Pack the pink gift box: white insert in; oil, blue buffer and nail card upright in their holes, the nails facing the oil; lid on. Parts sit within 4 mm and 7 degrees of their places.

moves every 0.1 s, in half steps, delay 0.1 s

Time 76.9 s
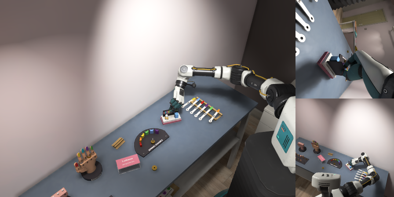C545 R520796523439575475527489404000t515539624i516553626m507545563r490543556l478542551e613741533

hold
hold
R502490499498500501500
R502484499497500502500
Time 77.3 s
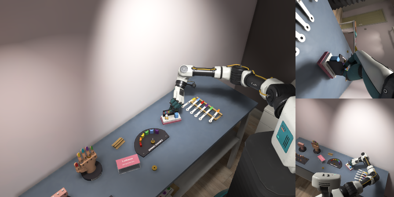C545 R520796523439575474527489404000t515539624i517553626m507545563r490543556l478542551e613741533

R501484502492498503500
R501488504489498505500
R499492506486498507500
R499492506486498507500
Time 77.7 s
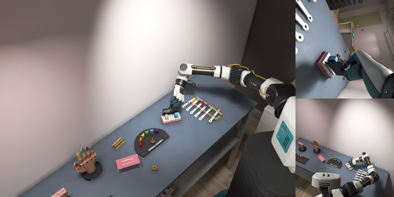C545 R520794524437571468528483406000t515539624i517553626m507545563r490543556l478542551e611741533

R501494504485498506500
R501494504485498506500
R499494506485498506500
R499494503485498506500
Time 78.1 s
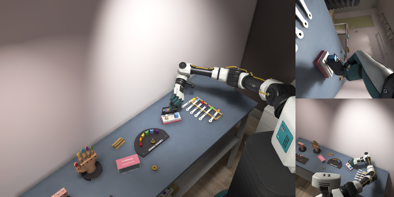C545 R519793525435565461530475408000t515539624i517553626m507545563r490543556l478542551e608743531

R499494503489498505500
R503494501492498503500
R502494499497500502500
R503496498
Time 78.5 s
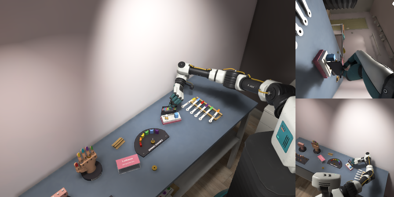C545 R519792526434560455532469411000t515539624i517553626m507545563r490543556l478542551e603745528

hold
hold
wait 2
R506498498498502494500
R509500499495506489500
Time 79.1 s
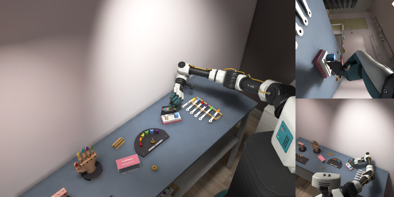C545 R519793526433560456532469410000t515539624i517553626m507545563r490543556l478542551e603745528

R511502498494508487500
R511502498495506489500
R508502497
R505504497
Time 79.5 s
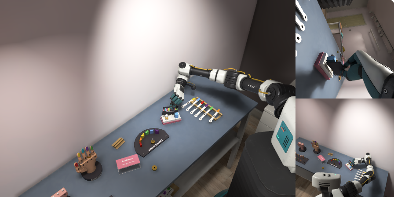C545 R520794526437564456526464410000t515539624i517553626m507545563r490543556l478542551e604745528

R502504496
R502502499
R502500499
R503500501503500501500
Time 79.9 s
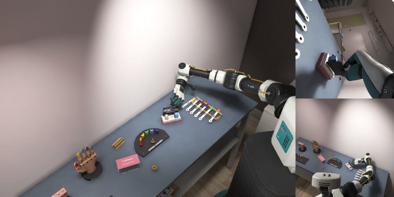C545 R520795527437564456526463411000t515539624i517553626m507545563r490543556l478542551e604746528

R503498501506500501500
R504498499511502502500
R507498493517502503500
R510498486521502505500
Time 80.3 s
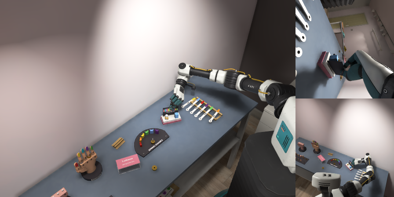C545 R520796527436565460525468409000t515539624i517553626m507545563r490543556l478542551e605745528

R510498483521502505500
R510498483521502502500
R509500484520500501500
R502496499497500499500
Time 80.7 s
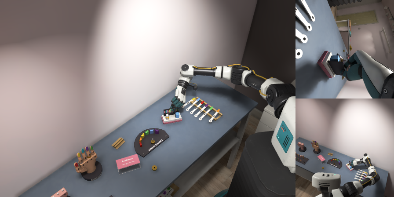C545 R522796525434569470525482405000t515539624i516553626m507545563r490543556l478542551e613741533

hold
hold
hold
hold
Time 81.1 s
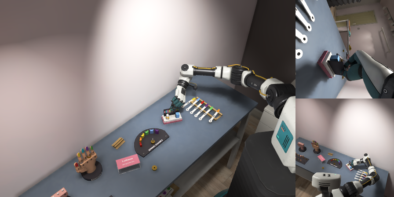C545 R521796525434568468525479405000t515539624i517553626m507545563r490543556l478542551e613741533

hold
R501490497
R502484499499500503500
R503482501496500505500
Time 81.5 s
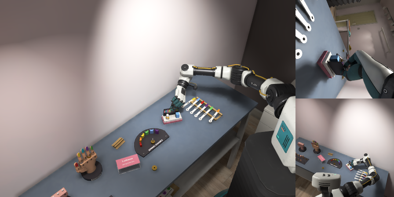C545 R521796525434568468525479405000t515539624i517553626m507545563r490543556l478542551e613741533

R504486502490500507500
R502490503488502508500
R502492503488502508500
R502492503488502508500
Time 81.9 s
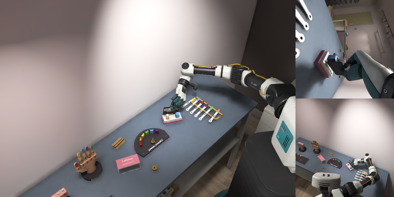C545 R521794526431563464525475407000t515539624i517553626m507545563r490543556l478542551e613740533

R504492502488502508500
R503494501490502507500
R503494501
R502496499497500502500
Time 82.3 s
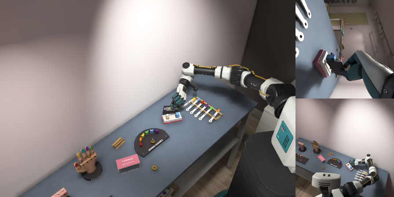C545 R521793527427557461525469408000t515539624i517553626m507545563r490543556l478542551e612742533

hold
hold
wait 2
R503496498501500497500
R506500498499500491500
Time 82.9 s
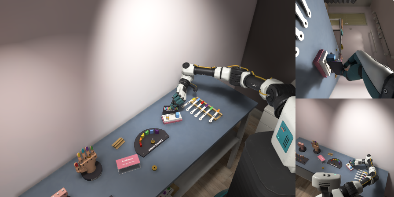C545 R521793527427556460526468409000t515539624i517553626m507545563r490543556l478542551e612742532

R506502498498500489500t503511496
R505504497
R503504498
R503504498
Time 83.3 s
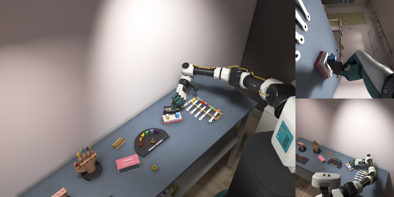C545 R522794527430559459524466409000t515539624i517553626m507545563r490543556l478542551e611743532

R502502499
R503500501
R501500502503500501500
R503500501506500501500
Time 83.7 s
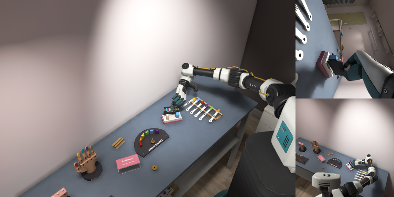C545 R522795527430559460524466409000t516539624i517553626m507545563r490543556l478542551e610744531

R503498498511502502500
R507498493517502503500
R508496487521502505500
R509498484521502502500
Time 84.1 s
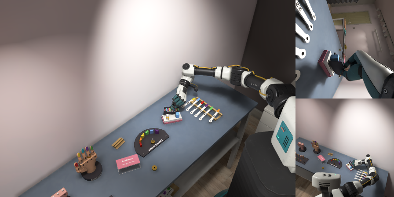C545 R523796527429561467524476406000t516539624i517553626m507545563r490543556l478542551e615740534

R509498484520502501500
R506500484520502501500
R503502486515500497500
R500504490510500490500
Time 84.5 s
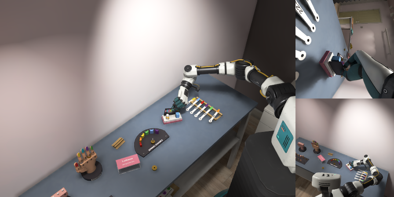C545 R523797525428565475523488403000t516539624i517553626m507545563r490543556l478542551e618734537

R495504493505500487500
R495504496504500488500
R495506496502500492500
R498508497502500492500
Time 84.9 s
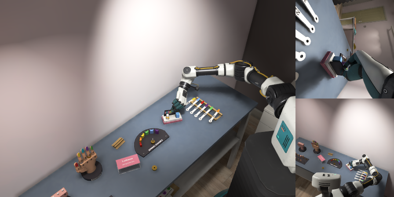C545 R523799524433571477522490403000t516539624i517553626m507545563r490543556l478542551e617736536

R498508497502500492500
R498506497
R499502496501500497500
R501498497
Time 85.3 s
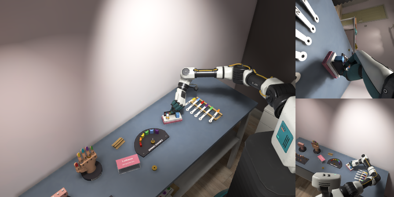C545 R522801524437574478522489403000t516539624i517553626m507545563r490543556l478542551e615740534

hold
hold
hold
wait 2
R502498499
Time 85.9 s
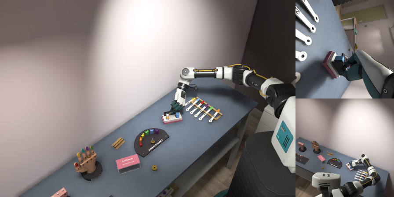C545 R522801524437574478522489403000t516539624i517553626m507545563r490543556l478542551e615741534

hold
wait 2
R501490497
R501484497
R500482500496498501500
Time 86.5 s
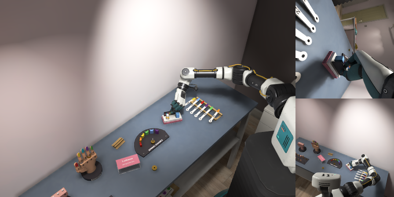C545 R522800524437574478522489403000t516539624i517553626m507545563r490543556l478542551e615740534

R501484502491498501500
R501488504488496503500
R499490506486496505500
R498494504486496505500
